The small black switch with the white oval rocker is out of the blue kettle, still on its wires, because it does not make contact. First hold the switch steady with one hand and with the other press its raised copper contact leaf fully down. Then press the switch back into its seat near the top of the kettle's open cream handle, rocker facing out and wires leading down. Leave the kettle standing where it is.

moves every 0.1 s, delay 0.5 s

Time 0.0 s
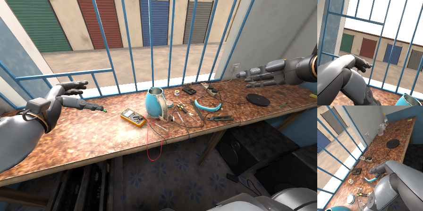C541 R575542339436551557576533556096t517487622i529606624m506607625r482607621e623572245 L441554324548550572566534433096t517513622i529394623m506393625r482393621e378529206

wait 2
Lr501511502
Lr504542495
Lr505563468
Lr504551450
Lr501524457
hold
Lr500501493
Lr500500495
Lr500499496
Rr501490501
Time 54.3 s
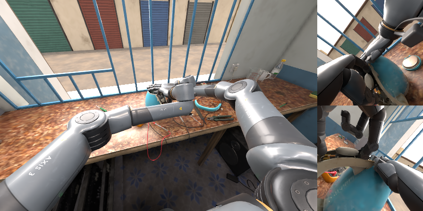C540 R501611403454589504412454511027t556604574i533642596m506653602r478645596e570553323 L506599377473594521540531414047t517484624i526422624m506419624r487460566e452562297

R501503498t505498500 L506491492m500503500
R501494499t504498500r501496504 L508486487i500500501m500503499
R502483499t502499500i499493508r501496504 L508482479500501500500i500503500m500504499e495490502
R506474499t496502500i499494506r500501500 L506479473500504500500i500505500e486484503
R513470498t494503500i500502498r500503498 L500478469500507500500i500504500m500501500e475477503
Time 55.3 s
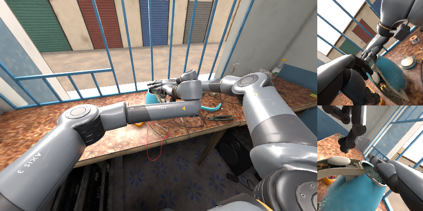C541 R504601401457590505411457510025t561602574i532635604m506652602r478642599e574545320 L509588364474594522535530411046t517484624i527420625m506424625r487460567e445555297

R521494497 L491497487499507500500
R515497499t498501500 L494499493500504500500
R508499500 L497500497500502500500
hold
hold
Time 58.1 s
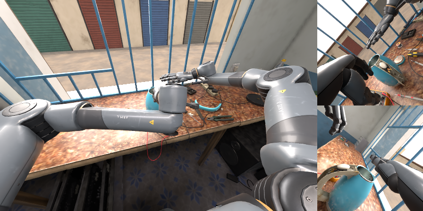C541 R524591399457590505410457510028t558603574i533643596m506652602r478644597e585539314 L501581346481594528508530405045t517484624i526422624m506422625r487460567e422551294

Rt500501500
L500500500
hold
Ri500500499
Rt500499500
Rt500499500i500499500
Rt500500501
hold
Rt500501500i500501500
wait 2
Rt501500500
Rt499500500
done
